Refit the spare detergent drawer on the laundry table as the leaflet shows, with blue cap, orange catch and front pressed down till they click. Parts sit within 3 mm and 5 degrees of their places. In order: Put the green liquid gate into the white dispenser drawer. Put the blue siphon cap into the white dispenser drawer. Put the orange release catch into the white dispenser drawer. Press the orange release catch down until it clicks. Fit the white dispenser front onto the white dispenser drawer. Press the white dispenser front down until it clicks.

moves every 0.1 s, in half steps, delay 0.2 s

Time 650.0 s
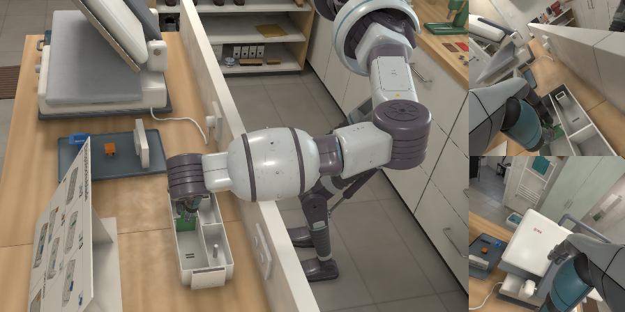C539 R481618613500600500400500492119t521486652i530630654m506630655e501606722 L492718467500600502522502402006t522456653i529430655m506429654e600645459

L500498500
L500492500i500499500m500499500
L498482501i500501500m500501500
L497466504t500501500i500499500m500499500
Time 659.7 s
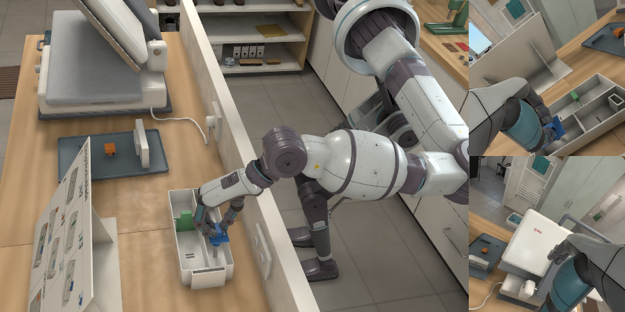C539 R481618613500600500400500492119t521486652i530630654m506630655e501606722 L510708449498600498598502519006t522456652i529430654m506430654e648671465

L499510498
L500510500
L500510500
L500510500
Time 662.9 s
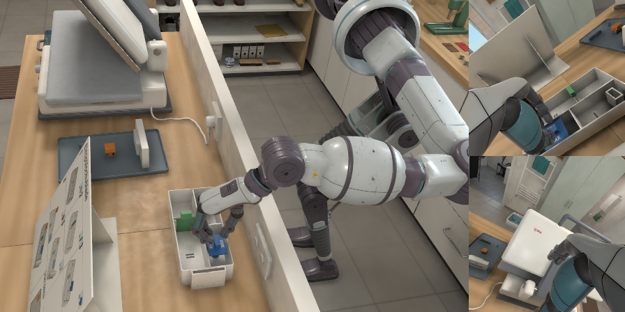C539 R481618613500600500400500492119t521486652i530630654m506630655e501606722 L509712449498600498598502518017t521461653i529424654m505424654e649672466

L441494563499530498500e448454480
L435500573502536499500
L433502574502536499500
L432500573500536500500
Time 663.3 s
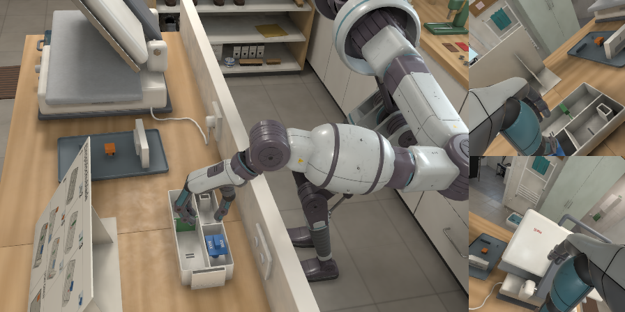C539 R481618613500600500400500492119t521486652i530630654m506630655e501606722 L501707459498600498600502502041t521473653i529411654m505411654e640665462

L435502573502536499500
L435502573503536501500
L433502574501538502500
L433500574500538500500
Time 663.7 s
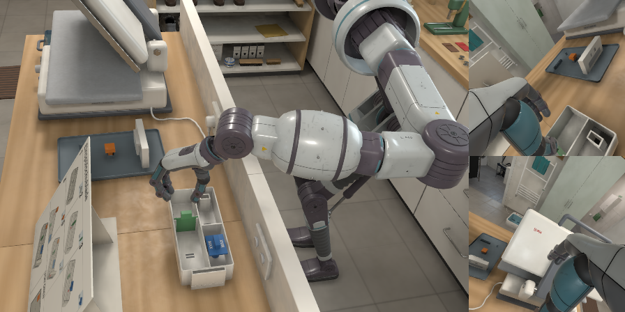C539 R481618613500600500400500492119t521486652i530630654m506630655e501606722 L486708475499600498597500474043t521473653i529410654m505410654e624653459

L431500575502536499500e400442508
L433502574503536501500
L433504574503536501500
L433500574500536500500
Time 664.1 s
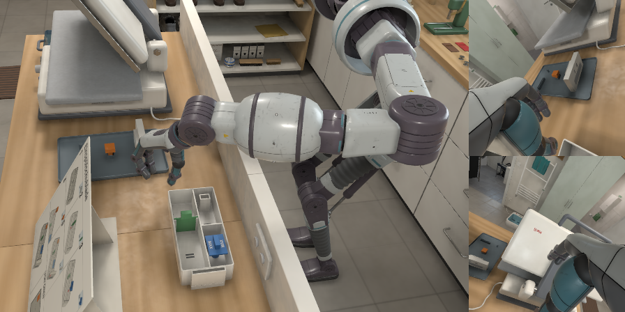C539 R481618613500600500400500492119t521486652i530630654m506630655e501606722 L472708491499600499586500448043t521473653i529410654m505410654e603639459

L433500574500536500500
L433500574500536500500
L433502574500536500500
L434502576502536499500
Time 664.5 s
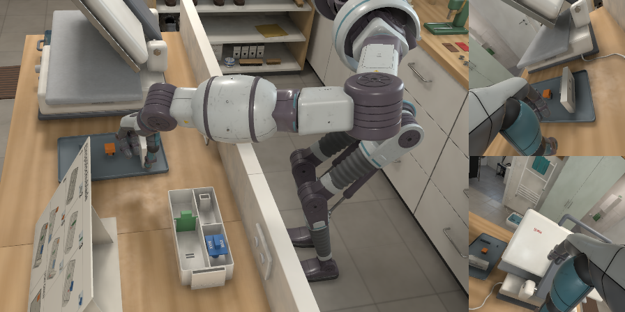C539 R481618613500600500400500492119t521486652i530630654m506630655e501606722 L457708507499600500568500427043t521473653i529410654m505410654e580631465

L436502575502536499500
L436500571500534500500
L440500566500532500500
L457502550500524500500
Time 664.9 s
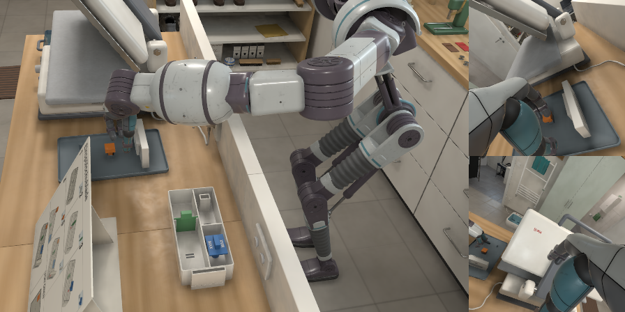C539 R480618613500600500400500492119t521486652i530630654m506630655e501606722 L442709524500600500545500411043t521473653i529410654m505410654e557629475

L473502530500514500500
L488498511
L499498503
hold
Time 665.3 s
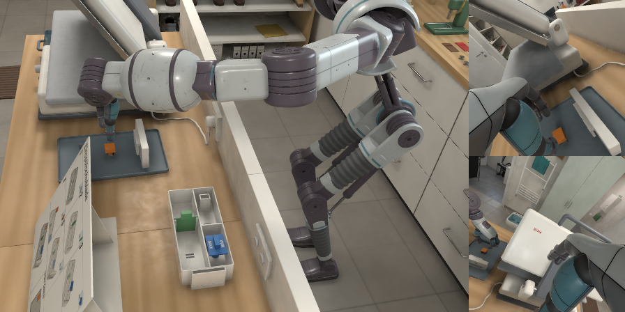C539 R480618613501600500400501492119t521486652i530630654m506630655e501606722 L432709535500600500527500404043t521473653i529410654m505410654e542631485

hold
L500508500
L500516500500502500500
L502528499
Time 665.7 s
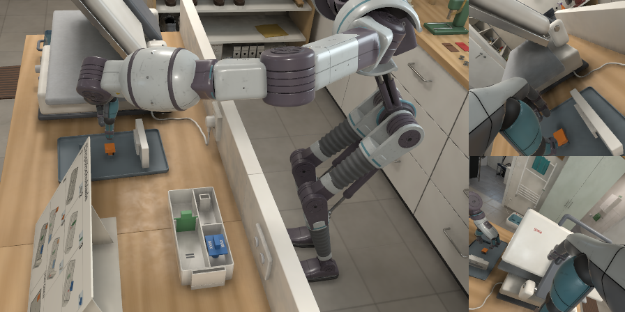C539 R481618613500600500400500492119t521486652i530630654m506630655e501606722 L432709535500600500527500404043t521473653i529410654m505410654e541630485

L502534499
L502536499
L500536500
L500538500
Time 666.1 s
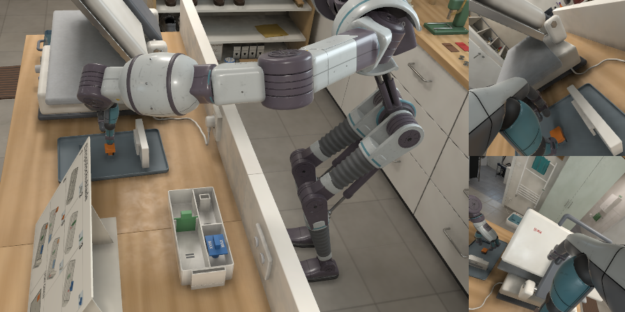C539 R480618613500600500400500492119t521486652i530630654m506630655e501606722 L432714535500600500526500404043t521473653i529410654m505410654e541633486

L501536502t500499500m500501500
L503528501t500496500i501504500m500505500
L503518501t500492500i501508500m500508500
L500508500t500490500i500510500m500510500
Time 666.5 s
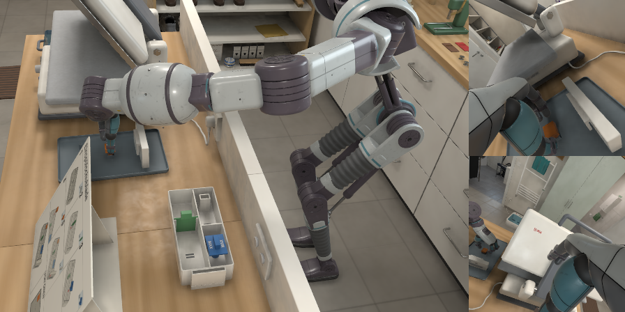C539 R480618613500600500400500492119t521486652i530630654m506630655e501606722 L432722535500600500527500404042t521473653i529410654m505410654e540637486

L500504500t500498500i500501500m500501500
Lt501487497i500508498m501504498
Lt503475492i500516495m501508497
Lt504467488i499522493m501512496
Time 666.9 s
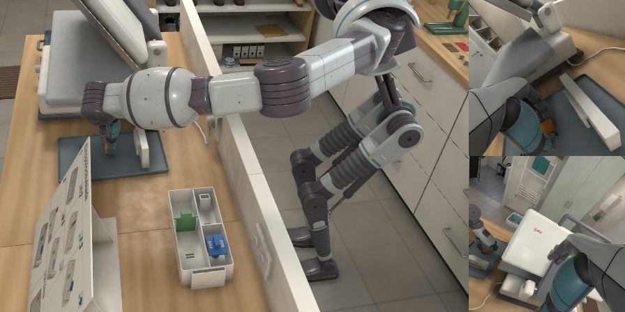C539 R481618613500600500400500492119t521486652i530630654m506630655e501606722 L433725535500600501527500404026t521465653i530418654m505419654e539638486

hold
Lt504468488i499521493m500512496
hold
hold
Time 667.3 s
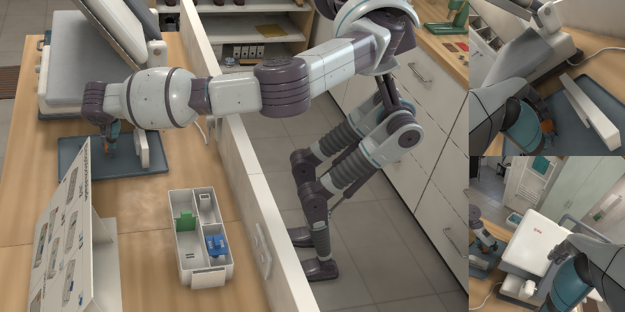C539 R481618613500600500400500492119t521486652i530630654m506630655e501606722 L433725535500600500527500404022t522462652i529420654m506420654e539638486

hold
L500488500
L500474500
L500454500
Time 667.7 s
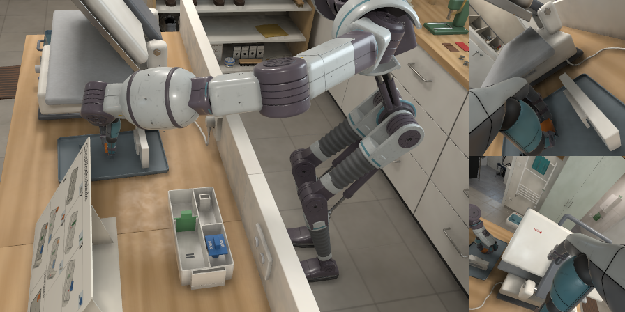C539 R481618613500600500400500492119t521486652i530630654m506630655e501606722 L433725535500600500527500404021t522462652i529420654m506420654e539638486

L502436499t503469488
L510430493500494500500
L519434485500488500500
L535452477500478500500
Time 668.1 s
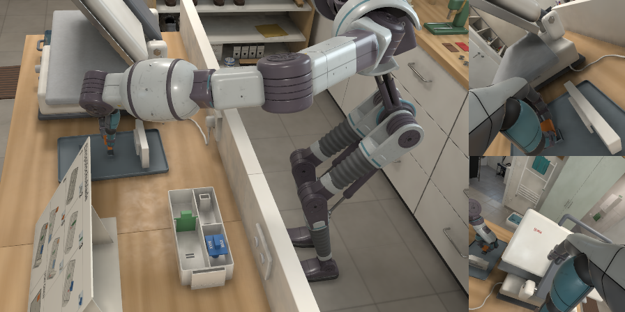C539 R480618613501600500400501492119t521486652i530630654m506630655e501606722 L433715535500600500526500404021t522462652i529420654m506420654e541634485

L548472467500470500500
L555488459502466499500
L557496458502464499500t503470489
L560500459500464500500
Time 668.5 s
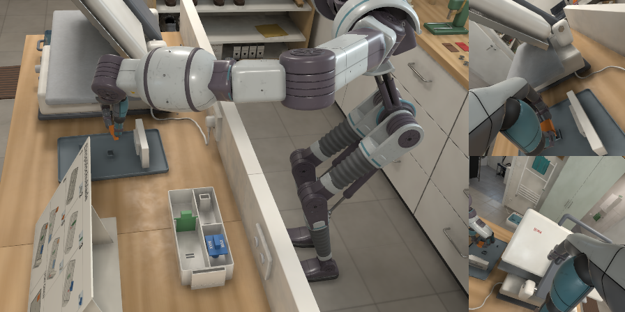C539 R480618613501600500400501492119t521486652i530630654m506630655e501606722 L440705531500600500541500409021t522462652i529420654m506420654e553627478

L559500462500464500500
L558500460502464499500
L558500460502466499500
L558500460500466500500t503471489i500520493m500510496
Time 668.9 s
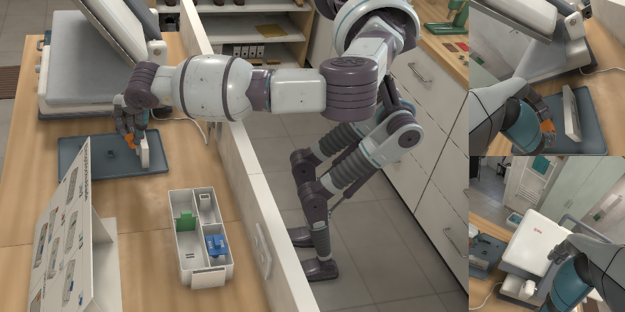C539 R480618613501600500400501492119t521486652i530630654m506630655e501606722 L453704522500600500565500424021t522462652i529420654m506420654e572626468

L558500460500464500500
L558500460500464500500
L559500462500464500500
L559500462500464500500
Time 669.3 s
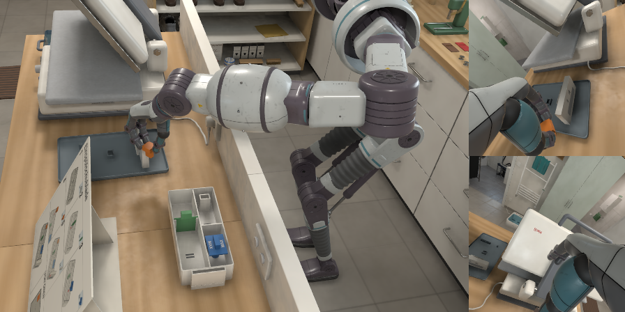C539 R481618613501600500400501492119t521486652i530630654m506630655e501606722 L466704513500600501583501444021t522462652i529420654m505420654e592629462

L558500460499464498500
L558500460499464498500
L556500461499464498500
L558500460499464498500e572570503
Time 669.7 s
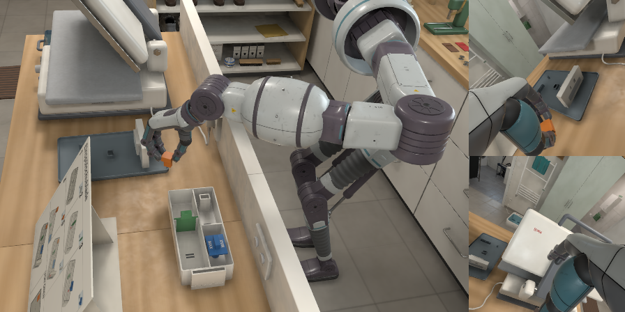C539 R481618613501600500400501492119t521486652i530630654m506630655e501606722 L478704504499600501595501469021t522462652i530420654m505420654e611642459

L558500460499464498500
L558504460499464498500
L557506463499466498500
L547516468499472498500
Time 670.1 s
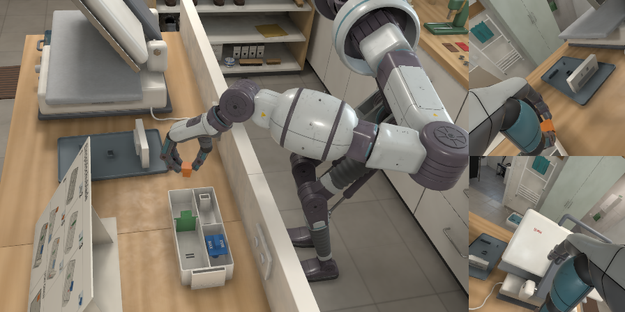C539 R481618613501600500400501492119t521486652i530630654m506630655e501606722 L491704496499600501600501497021t522462652i530420654m505420654e627658459

L534526475499478498500
L520526487499488498500
L509522495
L502512499499500498500
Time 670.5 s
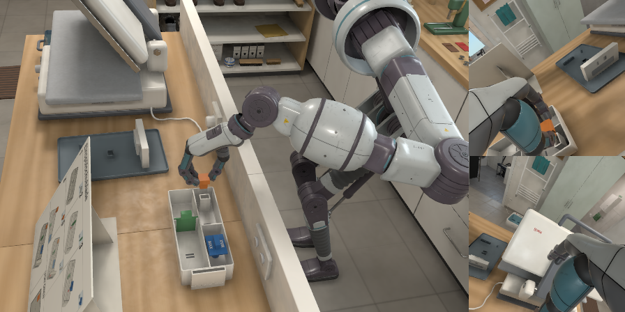C539 R481618613500600500400500492119t521486652i530630654m506630655e501606722 L501707489499600501598501519021t522462652i530420654m505420654e638670463

hold
hold
L500500500
L497504499498502501500
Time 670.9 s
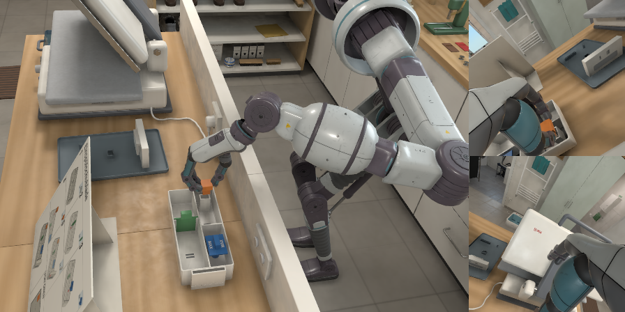C539 R480618613500600500400500492119t521486652i530630654m506630655e501606722 L502710488499600501598500520021t522462652i530420654m505420654e639671463

L497508499497502504500
L497510499
L500510500t502471489
L500508500
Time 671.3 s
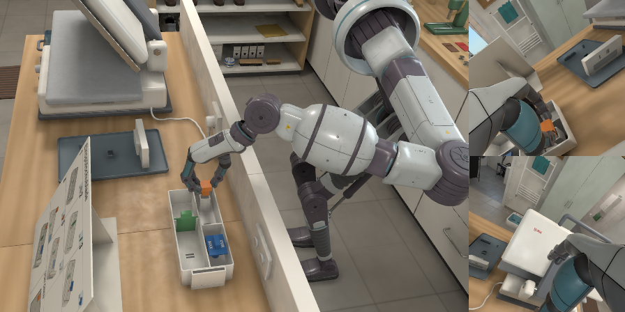C539 R480618613500600500400500492119t521486652i530630654m506630655e501606722 L502711488498600500598502520021t522462652i530420654m505420654e639671463

L500508500
L500510500
L500510500
L500510500
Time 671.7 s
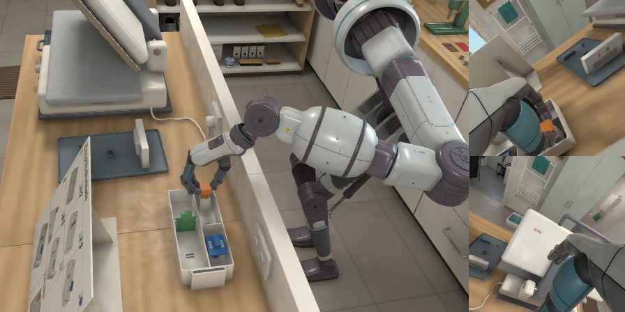C539 R481618613500600500400500492119t521486652i530630654m506630655e501606722 L502713488498600500598502519021t521462652i530420654m505420654e640672463

L500510500
L500510500
L500508500e502494499
hold
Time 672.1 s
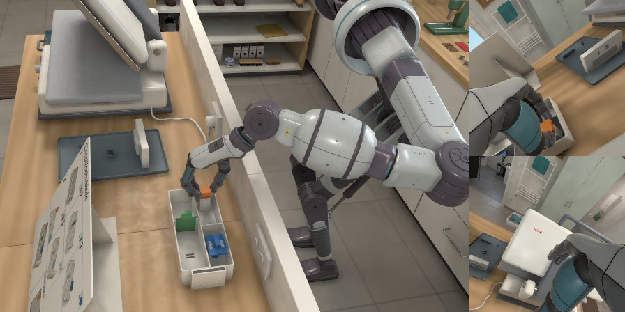C539 R481618613500600500400500492119t521486652i530630654m506630655e501606722 L502716488498600500598502520021t521462652i530420654m505420654e640672463

hold
Lt501478493i500515495m501508497
Lt500492498i500505499m500503499
Lt500501500i500499500m499500500
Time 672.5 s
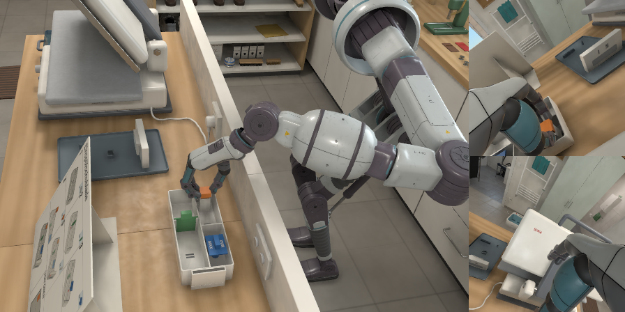C539 R481618613500600500400500492119t521486652i530630654m506630655e501606722 L502716488498600500598502520021t521462652i530420654m505420654e640671463

Lm500499500
Li500499500m500499500
Lt500500499i500499500m500499500
Lt500502500i500497500m500497500
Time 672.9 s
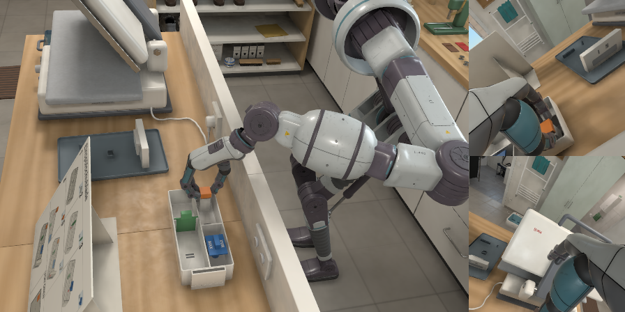C539 R481618613500600500400500492119t521486652i530630654m506630655e501606722 L502716488498600500598502520026t521464652i530418654m505418654e640671463

hold
Lt500502500
Lt500503500
L500496500t500503501
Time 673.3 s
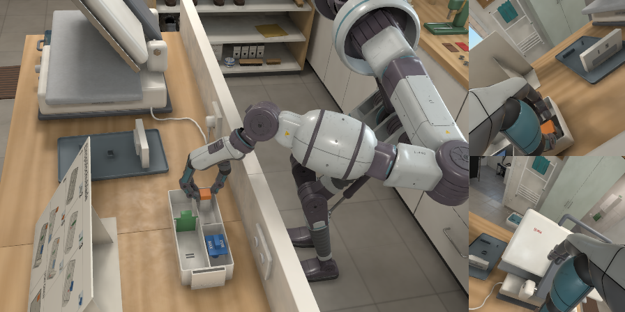C539 R481618613500600500400500492119t521486652i530630654m506630655e501606722 L502716488498600500598502520030t521466652i530415654m505415654e640671463

L499486498m501500500
L496478497
L482478492499500498500
L467484486501500497500
